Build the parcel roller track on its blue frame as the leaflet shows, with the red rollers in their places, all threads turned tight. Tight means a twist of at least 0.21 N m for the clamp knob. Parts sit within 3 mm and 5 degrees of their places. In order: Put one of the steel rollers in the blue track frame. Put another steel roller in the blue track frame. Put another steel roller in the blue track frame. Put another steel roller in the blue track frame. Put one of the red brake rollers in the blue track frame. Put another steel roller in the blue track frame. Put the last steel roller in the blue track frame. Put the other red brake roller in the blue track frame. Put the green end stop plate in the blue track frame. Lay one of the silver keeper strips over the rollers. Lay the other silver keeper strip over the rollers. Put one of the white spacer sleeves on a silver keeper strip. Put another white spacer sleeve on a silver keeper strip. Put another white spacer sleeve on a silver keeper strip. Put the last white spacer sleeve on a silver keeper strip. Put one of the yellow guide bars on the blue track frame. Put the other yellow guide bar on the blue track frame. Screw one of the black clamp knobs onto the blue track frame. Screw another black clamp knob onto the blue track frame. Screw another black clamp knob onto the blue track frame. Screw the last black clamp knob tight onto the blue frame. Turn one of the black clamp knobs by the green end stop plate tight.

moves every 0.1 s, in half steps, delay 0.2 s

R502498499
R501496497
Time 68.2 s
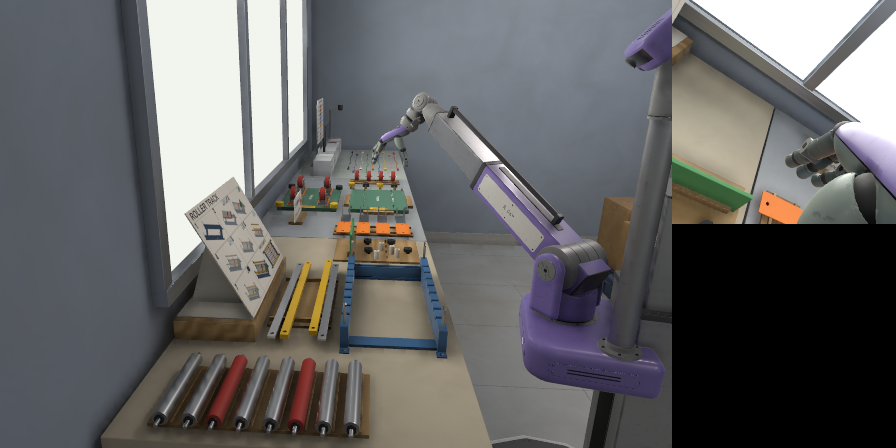C517 R549579690500600500405500530093t515490622i521603619m504605623r487605619l472601598e587541665

R499488498e499488498
R499478498e499478498
R500466500e499468503
R502458499e500460500
R502448499e501452502
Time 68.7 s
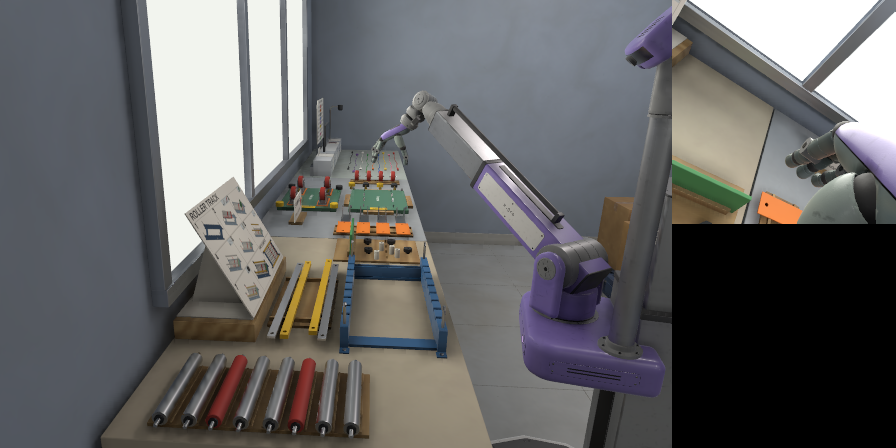C517 R549576690500600500405500530093t515490622i521603619m504605623r487605619l472601598e587539665

R501448497e500450500
R501448497e500450500
R501452497e500452500
R500452500e498454501
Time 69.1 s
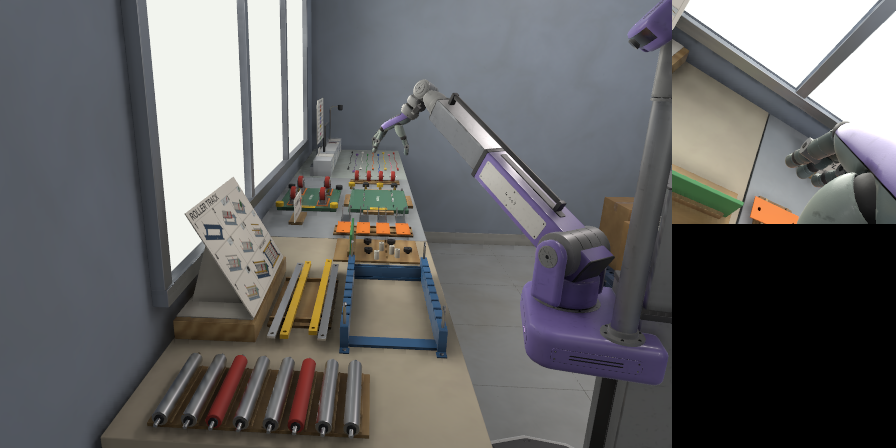C517 R549567690500600500405500530093t515490622i521603619m504605623r487605619l472601598e587529666

R500452500e500452500
R500452500e498454501
R501454497e500456500
R501454497e502456499
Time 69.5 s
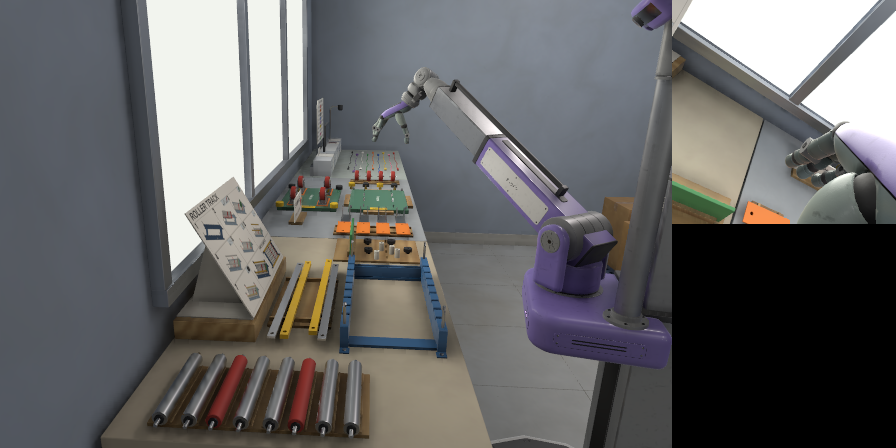C517 R549557690500600500405500530093t515490622i521603619m504605623r487605619l472601598e587520666

R502456499e500458500
R502460499e503460501
R502456499e500458500
R499456498e500456500
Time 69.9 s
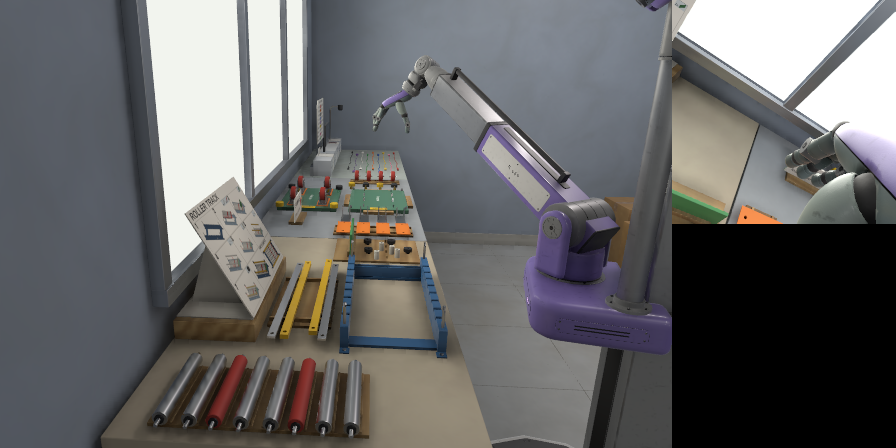C517 R549548690500600500405500530093t515490622i521603619m504605623r487605619l472601598e587511666

R499454498e498456501
R501454497e500454500
R502450499e500452500
R502452499e500454500
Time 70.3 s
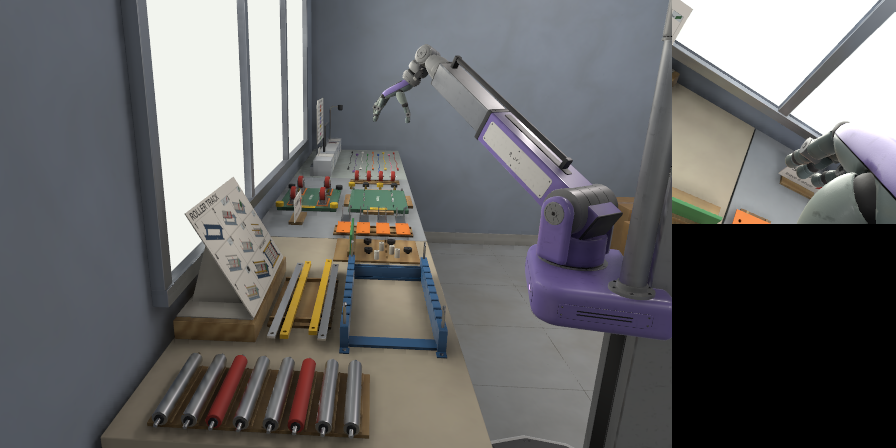C517 R549540690500600500405500530093t515490622i521603619m504605623r487605619l472601598e587502666

R500460500e500460500
R501464497e500466500
R501460497e500460500
R501456497e500458500
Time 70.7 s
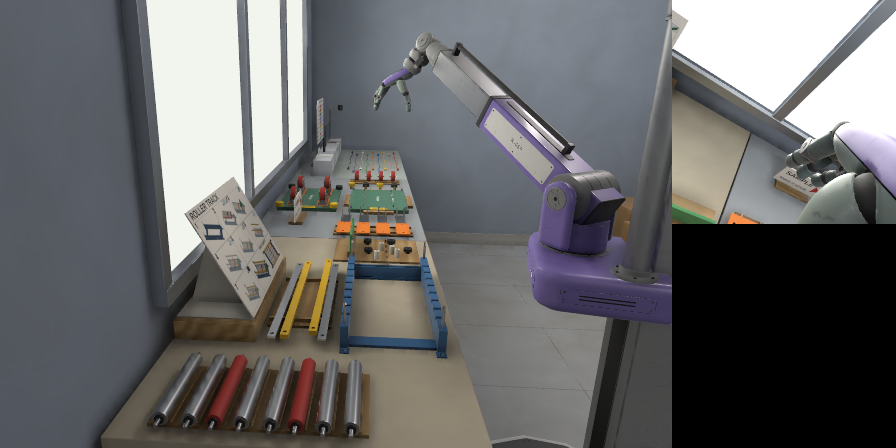C517 R549531690500600500405500530093t515490622i521603619m504605623r487605619l472601598e587493666

R500462500e500462500
R500472500e500472500
R502484499e500484500
hold
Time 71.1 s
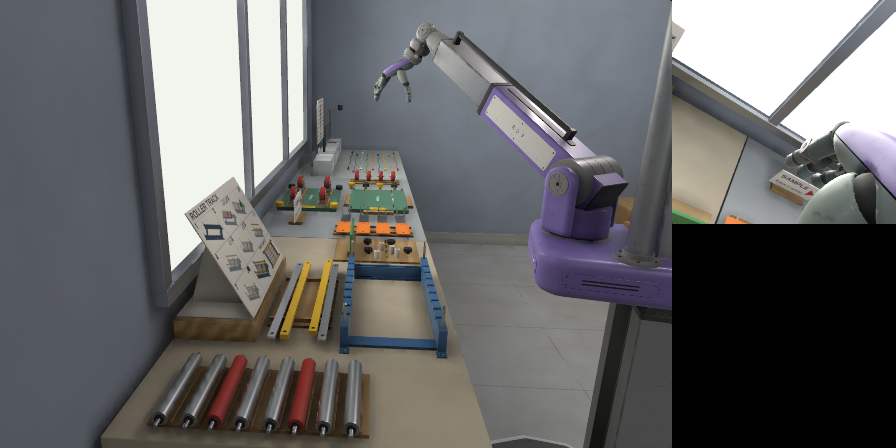C517 R549523690500600500405500530093t515490622i521603619m504605623r487605619l472601598e587485665

R501496497
hold
hold
hold
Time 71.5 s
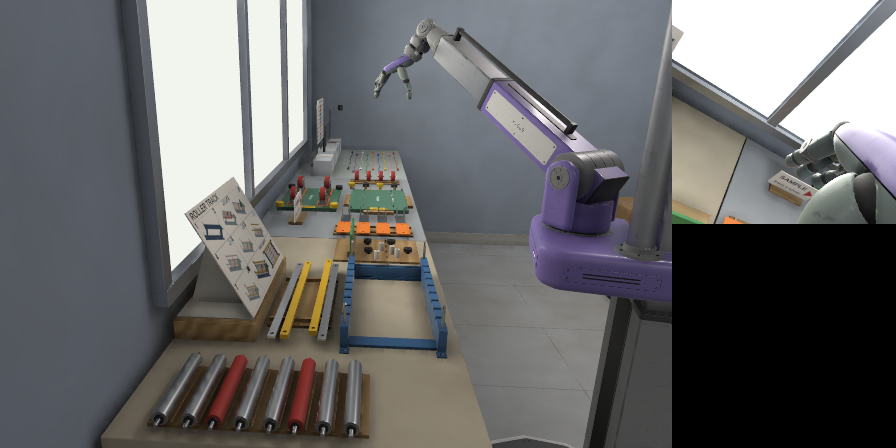C517 R549521690500600500405500530093t515490622i521603619m504605623r487605619l472601598e587483665

hold
Ri501500500r500495501l500499500
Rm501500500r500474502l501486506
Ri502500500m502500500r501442488l504458504
Rm502500500r503436465l508440486
Rr504456462l508448469
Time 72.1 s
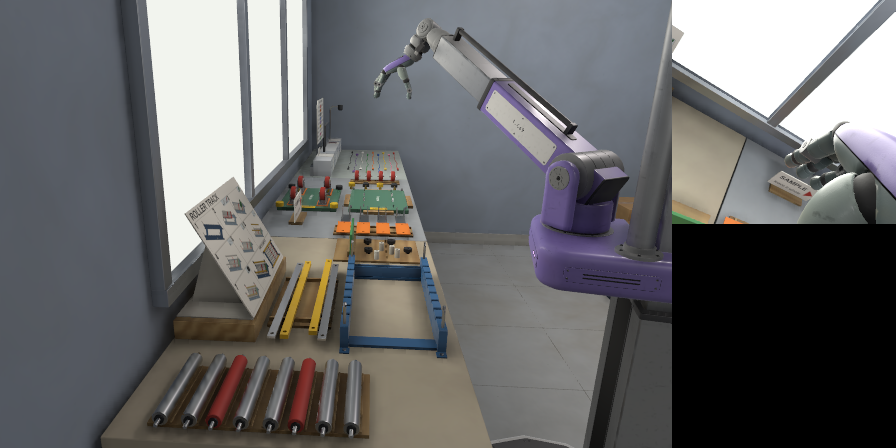C517 R549521690500600500405500530093t515490622i522603619m504605623r487597621l472598600e587483665

Rr503482470l506472471
Rr501497490l503492484
Rr500499497l502498494
Rr500499497l501499496 B499503500
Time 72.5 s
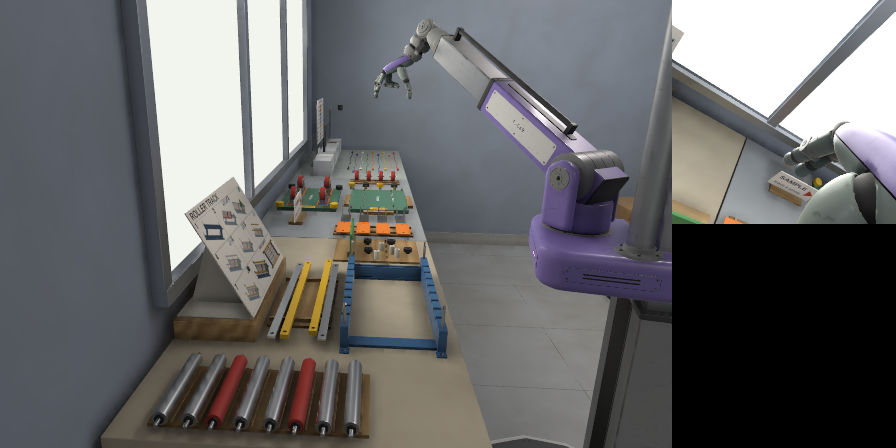C517 R549521690500600500405500530093t515490622i523603619m506605623r491533585l480535579e587483665

Rl501499497 B497513500
Rr500499496 B493527500
Rl501500499 B489540500
B486550500
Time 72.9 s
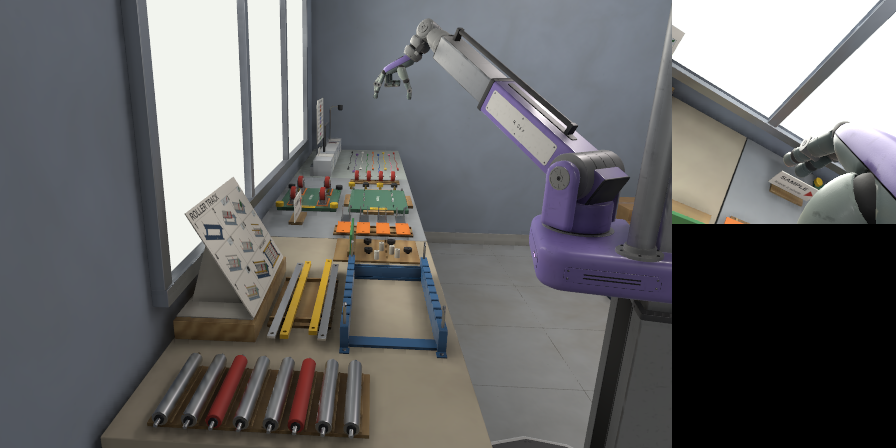C517 R549522688500600500405500530093t515490622i523603619m506605623r491532580l481532572e587483663

B485554499
B485554499
B486549500
B489540500
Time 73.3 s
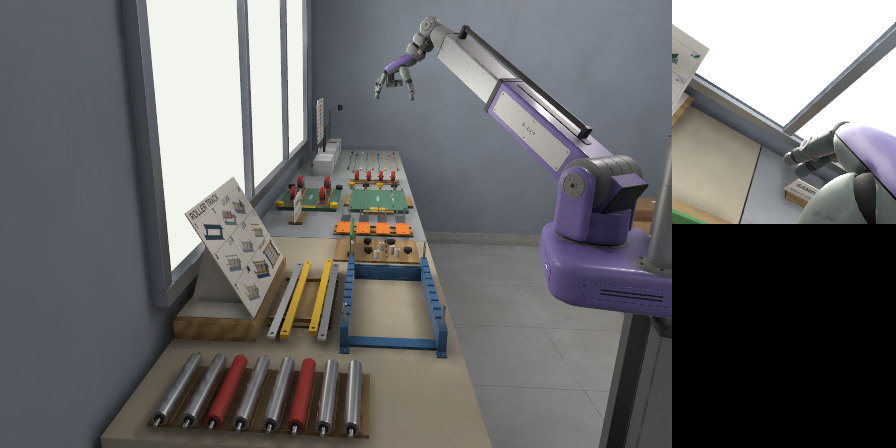C517 R549521667500600500405500530093t515490622i523603619m506605623r491531578l482532570e586483643

B493526500
B497512500
hold
hold
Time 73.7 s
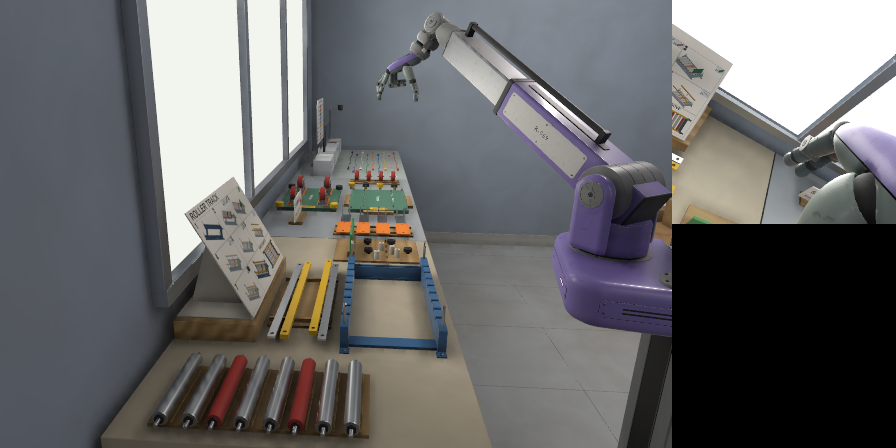C517 R548521648500600500405500530093t515490622i523603619m506605623r491531578l482532570e586483625

hold
hold
hold
hold
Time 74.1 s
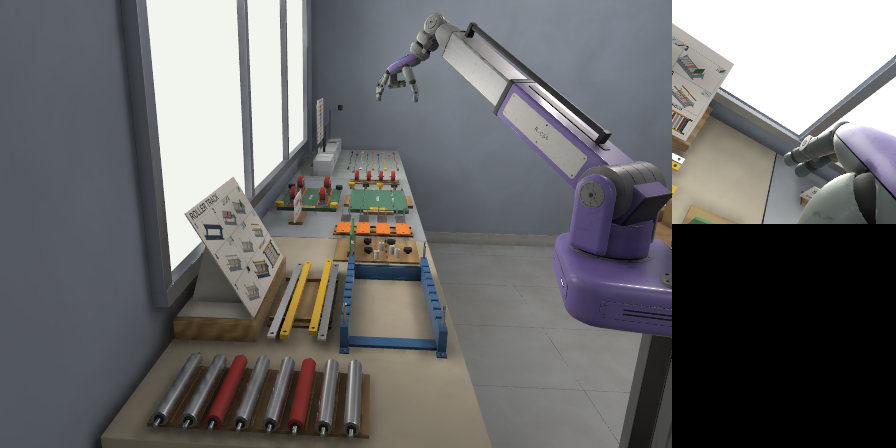C517 R548521649500600500405500530093t515490622i523603619m506605623r491531578l482532570e586483625

R497510482t500502500i500499501m500498500
R494524460500498500500t500505500i500496502m500495500
R487540430t500509500i500493502m500492500
R482552411500498500500t500510500i500491503m500490500
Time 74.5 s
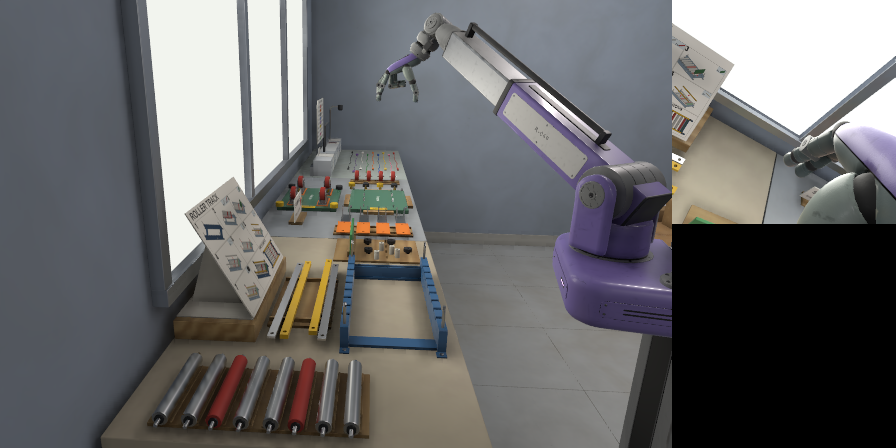C517 R548522648500600500405500530093t515490622i523603619m506605623r491531578l482532570e586484624

R479562397500496500500t500511500i500490502m500489500
R480564394500496500500t500511500i500492502m500489500
R480564394500496500500t500511500i500491501m500489500
R478564395500496500500t500509500i500491501m500489500
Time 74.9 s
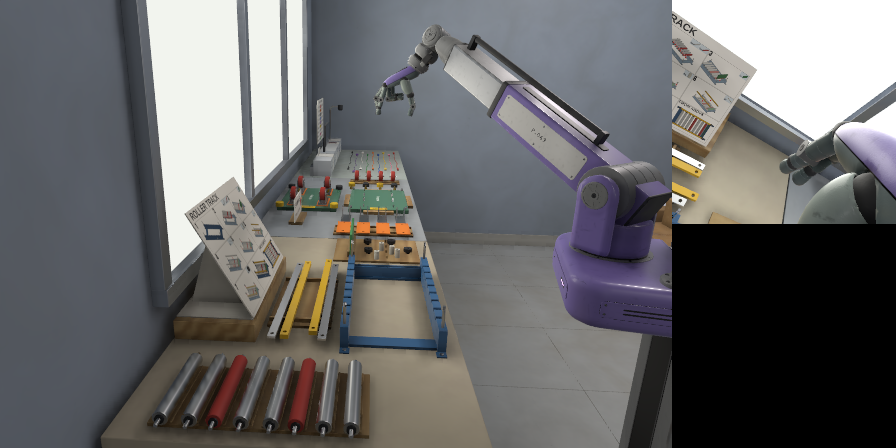C517 R544532631500600500404500528077t515501622i523593622m506594623r491531578l482532570e584494608

R478566395498496501500t500507500i500489500m500489500
R478566395498496501500t500505500i500489500m500490500
R479564393498496501500t500505500m500495500
R479564393t500506500i500498500m500497500
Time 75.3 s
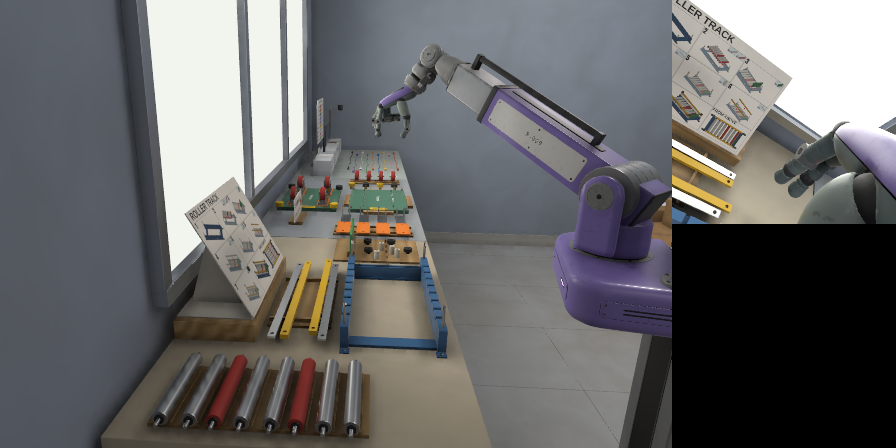C517 R539546610500600501403500526053t515513622i523582623m506580623r491531578l482532570e581507589

R478564395500496500500t500503500i500498500
R475564398500496500500t500505498i500493499m500494498r500499498l501500499
R460564410498496501500t500497500i500498500m500499500r500500499l501500500
R443564421498496501500t500499500l500500501
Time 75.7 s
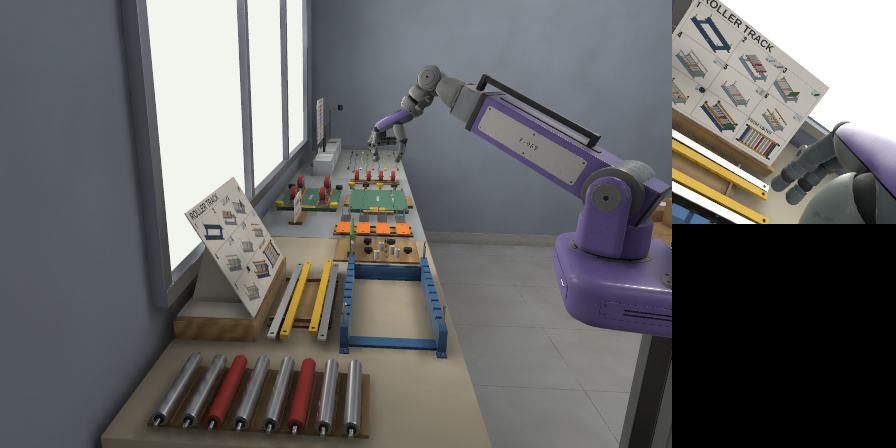C517 R535559588500600501403500524040t515519622i523575623m506574623r491531578l482532570e580519569

R430564426498496501500t500501500i500501500m500501500l500500501
R425566419498496501500t501517497i500493499m500493498r500499497l501500498
R429566413500496500500t500501500i500501500m500501500r500500499l501500500
R432566404500496500500t500499501r500500501
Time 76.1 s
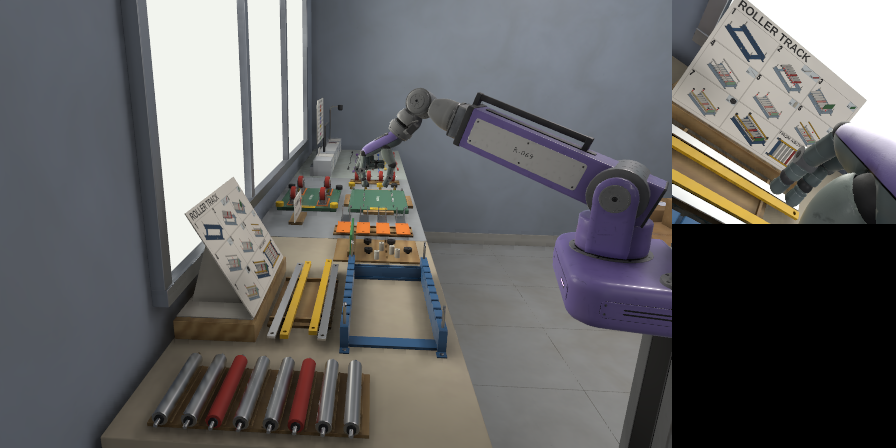C517 R524573571500600500402500521038t515519622i523572623m506572623r491531578l481532570e572530556

R438564397499496503500r500500501
R444564391499496503500
R452564388499496503500
R458564381
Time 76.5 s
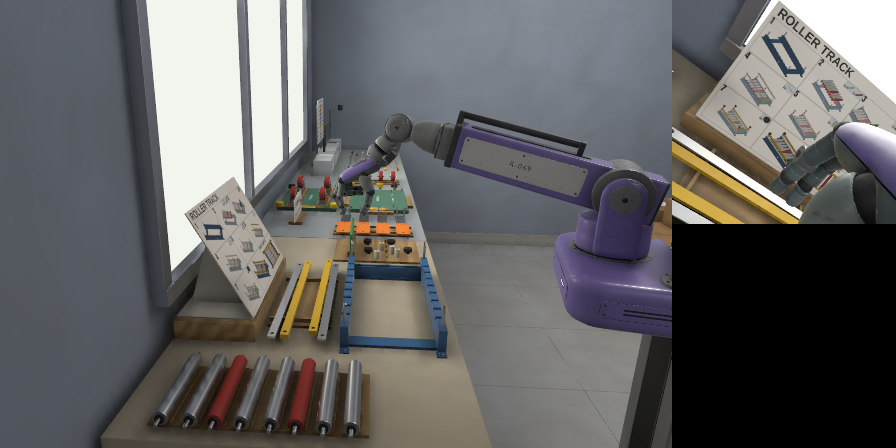C517 R510586552501600500402501518035t515523622i523573623m506573623r491531578l482532570e560541541

R465564378498496501500
R472564374498496501500
R483564374498496501500
R491564378498496501500
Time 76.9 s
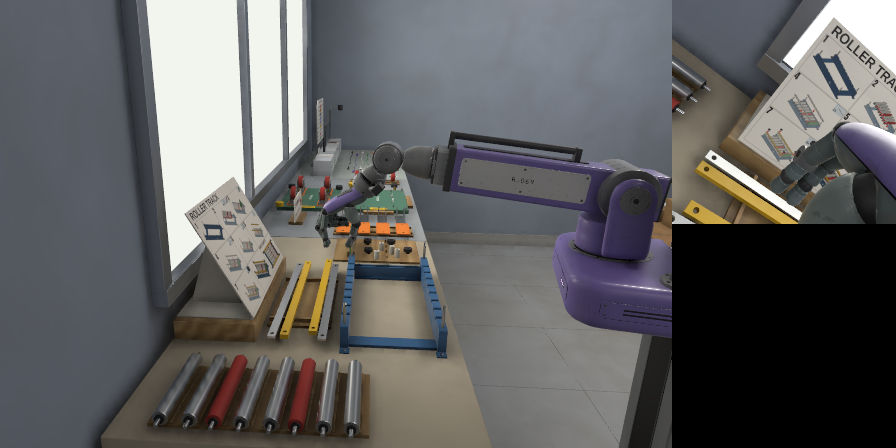C517 R501600528500600500401500516036t515522622i523573623m506573623r491531578l482532570e553552523

R499566379498496501500
R505564381499496503500
R514564384501496502500
R520564388500496500500
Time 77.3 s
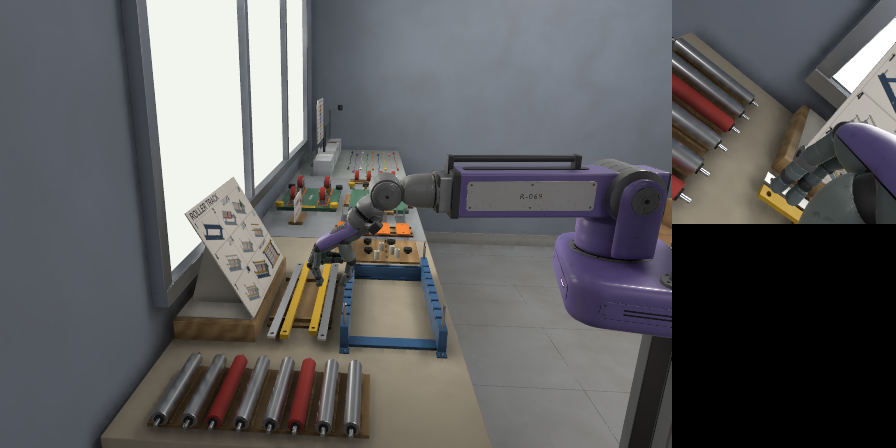C517 R498613503501600500401501513036t515522622i523573623m506573623r491531578l482532570e551562503

R527564396497496499500
R530564403
R535562412498496501500
R533558424
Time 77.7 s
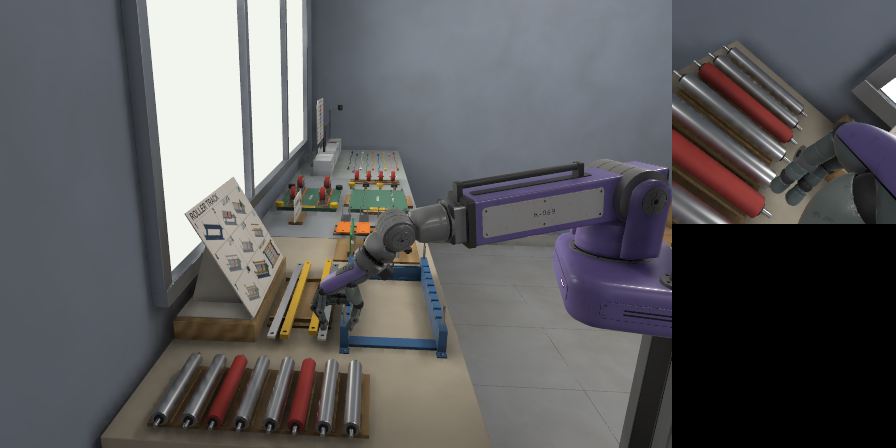C517 R501627480500600501401500511036t515522622i523573623m506573623r491531578l482532570e554573485

R522550449
R508540476
R500522494
R501508502
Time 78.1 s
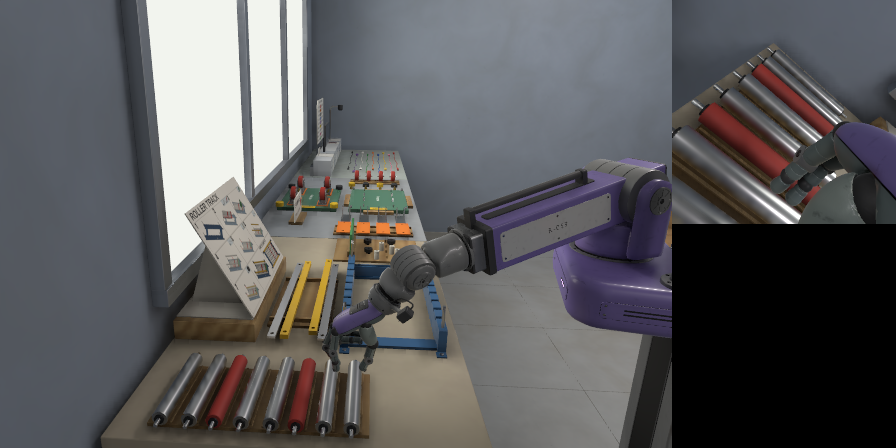C517 R507639464500600501400500509036t515522622i523573623m506573623r491531578l482532570e559583473

hold
hold
hold
hold
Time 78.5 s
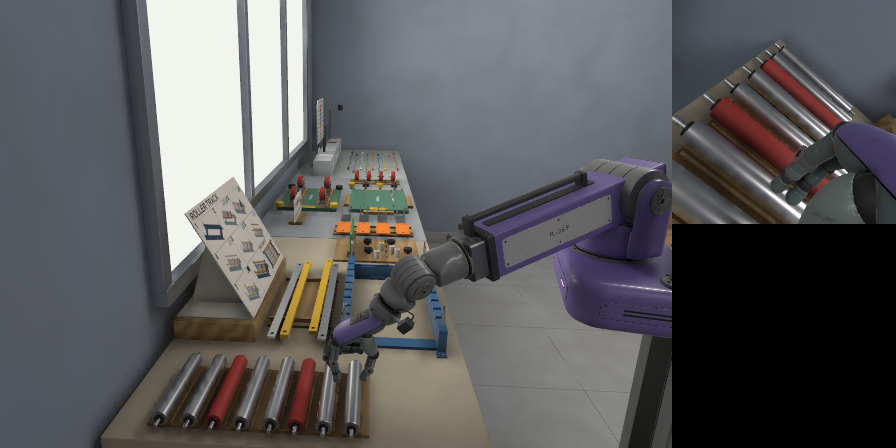C517 R507642463500600500400500509036t515522622i523573623m506573623r491531578l482532570e558586473

hold
R501496502
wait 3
R507512502500498500500
R511526500
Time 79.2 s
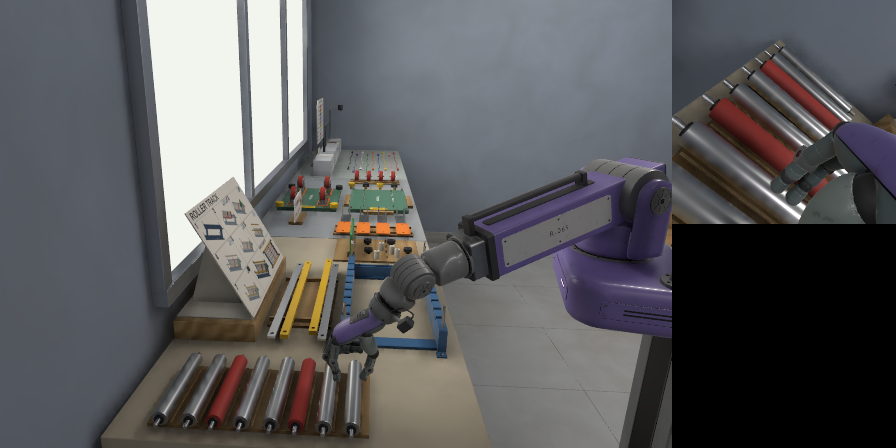C517 R507642463500600500400500509036t515522622i523573623m506573623r491531578l482532570e558585473

R511538500500498500500
R506544500t500503500i500498500m500499500
R504540500t500507500i500494500m500495500
R503528501i500491500m500492500
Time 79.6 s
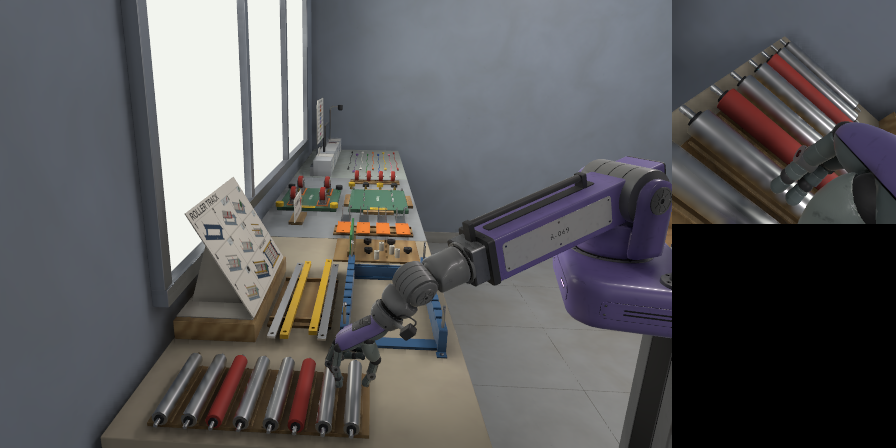C517 R509647463500600500400500508036t515522622i523573623m506573623r491531578l482532570e559589473

R503512501t500505500i500494500m500496500
R501504502t500501499i500498500m501500500
Rt501510497i500495499m500497499r500500498
Rt502519493i499490497m500492497r500499496l501500497
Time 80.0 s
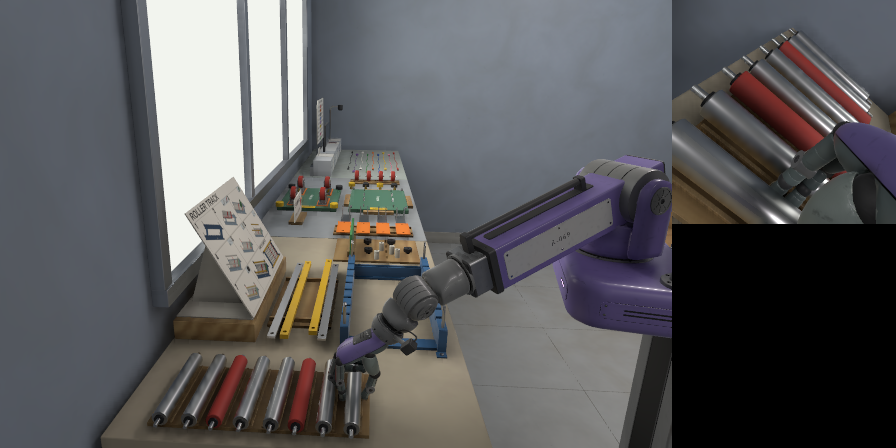C517 R509653463500600500400500508027t515526623i524568623m506568623r491531578l482532570e559594473

Rt502525491i498486497m499488496l502499496
R501486502r500499496
R501464504500498500500i498487497r500499496l502500496
R495446521500484500500r500499496l501499496
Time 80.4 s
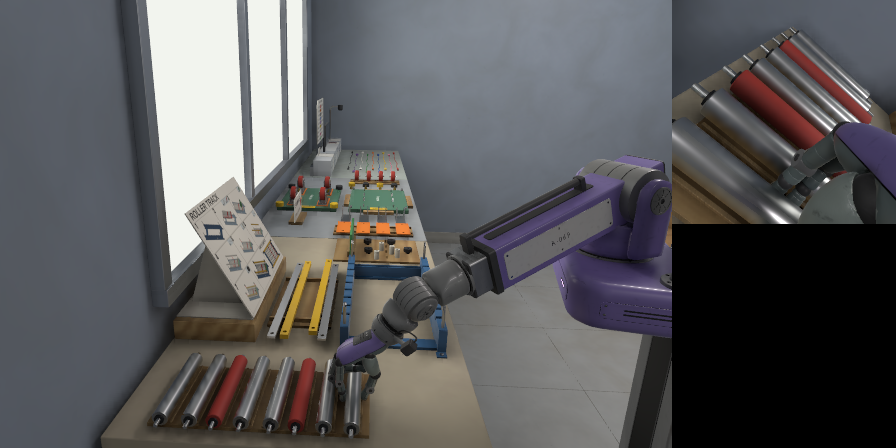C517 R509653463500600500400500508024t515528622i524567623m506568622r491531576l482531567e559594473

R481434547500460500500t503524491r500499496l501499496
R474432578500442500500r500499496l501499496
R479436599498432501500r500499496
R496442615498430501500r500499496l500500498
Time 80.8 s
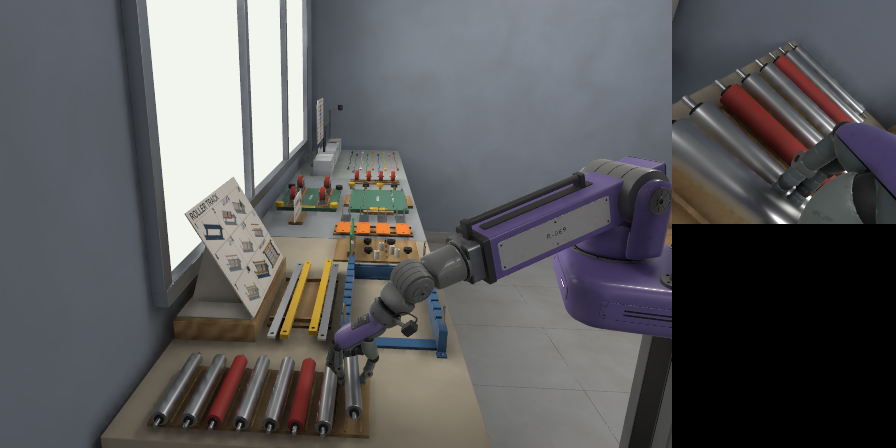C517 R508644467500600501400500496024t515528622i523567623m506567623r492529572l483530562e558587479

R516442624498426501500r500499496l500501498
R539442628500424500500
R562442626500424500500r500500496l500501499
R579442620500424500500
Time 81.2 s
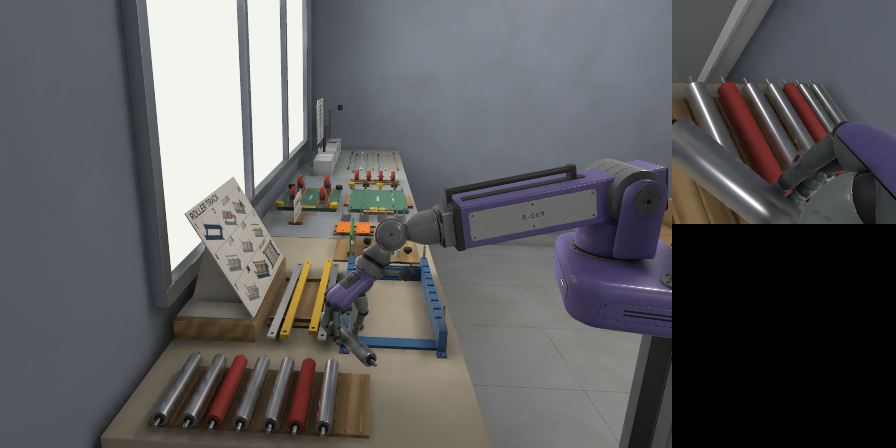C517 R506633489500600500413500450024t515528622i523567623m506567623r492528568l483530559e553578506

R593442612499424498500
R595458601501426497500
R590490592501430497500
R571532576500442496500
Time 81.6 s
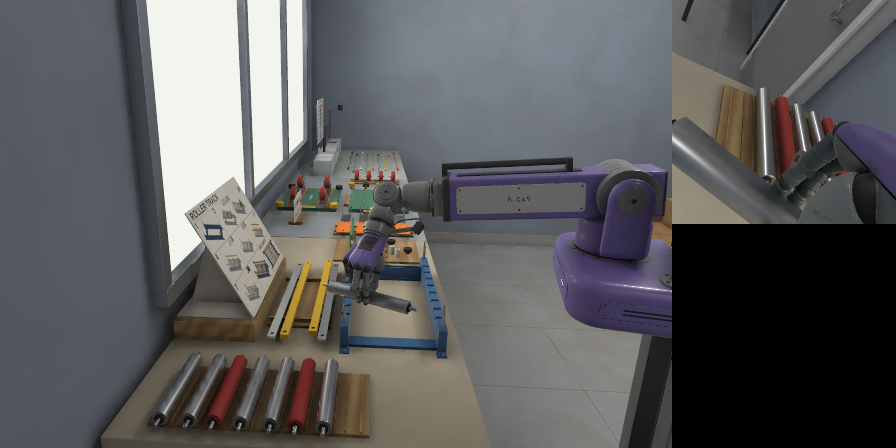C517 R521621512498600500451499413024t515528622i523567623m506567623r492528565l483531557e556569532

R543578552500460496500
R519596527502478495500
R506580511
R503548503
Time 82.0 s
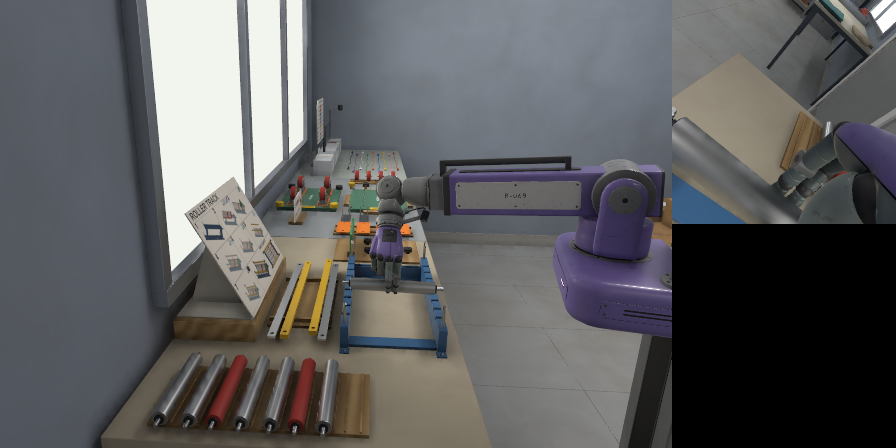C517 R535626527498600499489499401024t515528622i523567623m506567623r492528565l483531557e558573546

R504520500
hold
hold
hold
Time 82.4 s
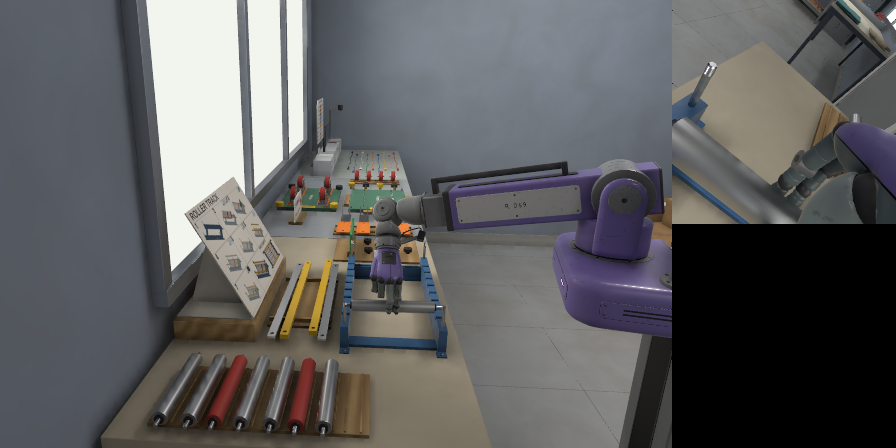C517 R535638529500600500492500400024t515528622i523567623m506567623r492528565l483531557e556582547

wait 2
R500514500499500503500
R499532498t502518494i499490498m500492497
R501536497t501506498i500497499m500497499r500500499
R502526499t500499500i500501500m500501500r500500499
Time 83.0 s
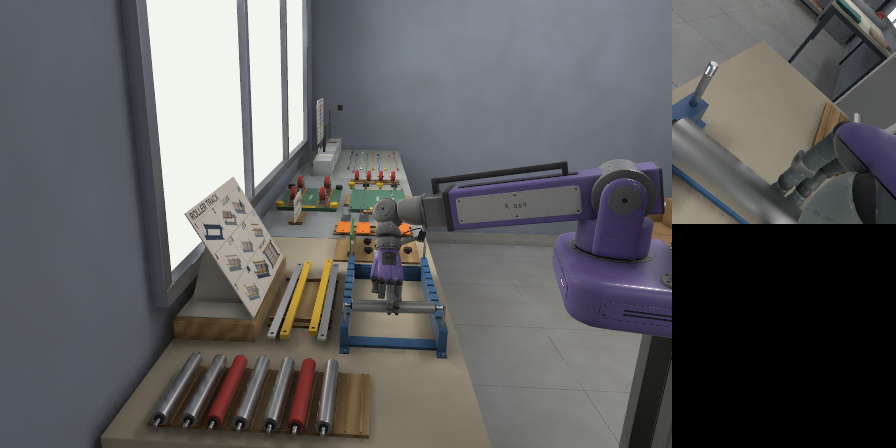C517 R536639529499600500492500400024t515528622i523567623m506567623r492528565l483531557e557583547

R503512501r499500500
Ri500501500m500501500r499500500
Rt500499500i500501500m500501500r500500499
Rt500497500i500503500m500503500r501500500
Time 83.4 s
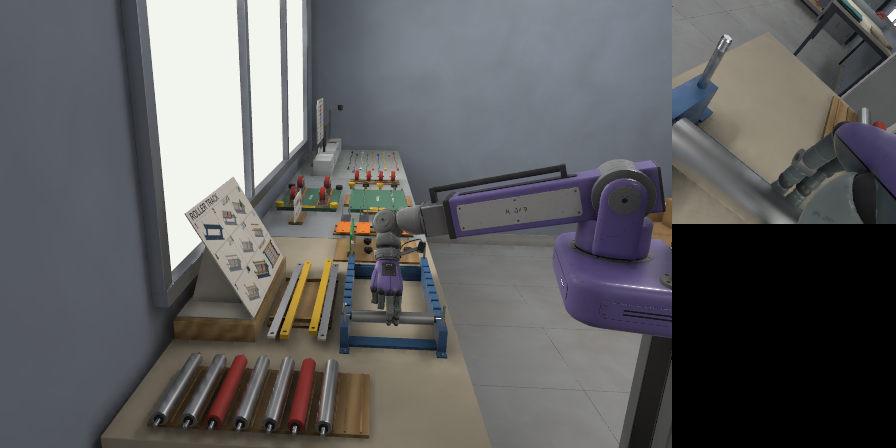C517 R535645528499600500492500400028t515526622i523568623m506569623r492528565l483531557e556588547

Rt500495500i500504500m500505500r500500503l500500503
Rt500497500m500504500r500501506l500499506
Rm500501500l500501509
Rl500501505
